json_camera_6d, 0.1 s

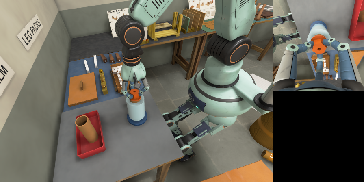R -7 5 557, 6 71 70, -94 -21 28, 27, tips 0 -21 145, 24 7 146, -13 14 144. Base. Camera 578, -7 -70 -71
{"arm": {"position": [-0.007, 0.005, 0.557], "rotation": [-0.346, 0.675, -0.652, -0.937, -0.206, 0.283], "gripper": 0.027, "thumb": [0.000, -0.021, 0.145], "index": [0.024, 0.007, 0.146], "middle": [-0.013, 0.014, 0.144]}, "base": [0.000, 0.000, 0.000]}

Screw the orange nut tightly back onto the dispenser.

{"arm": {"position": [-0.007, 0.011, 0.562], "rotation": [-0.480, 0.642, -0.598, -0.875, -0.300, 0.380], "gripper": 0.013, "thumb": [0.000, 0.008, 0.127], "index": [-0.017, -0.010, 0.117], "middle": [0.017, -0.010, 0.117]}, "base": [0.000, 0.000, 0.000]}
